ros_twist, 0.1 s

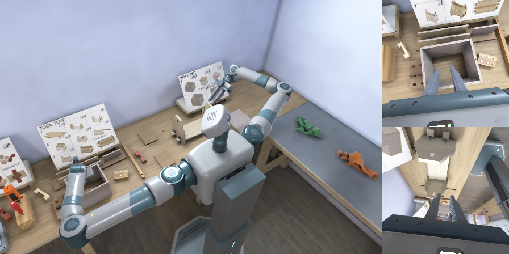R 552 -371 1182, 3 64 -77, -100 5 -1, 30. L 513 572 1034, 42 -1 -91, -1 -100 0, 34. Base. Camera -499 565 2342, 57 -41 -71, -57 -82 3

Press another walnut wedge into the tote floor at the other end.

right_twist: {linear: {x: -0.001, y: 0.004, z: 0.002}, angular: {x: 0.00, y: 0.00, z: 0.00}}
right_gripper: {position: 0.030}
left_twist: {linear: {x: -0.001, y: 0.004, z: -0.002}, angular: {x: 0.00, y: 0.00, z: 0.00}}
left_gripper: {position: 0.034}
cmd_vel: {linear: {x: 0.015, y: 0.273}, angular: {z: -0.01}}
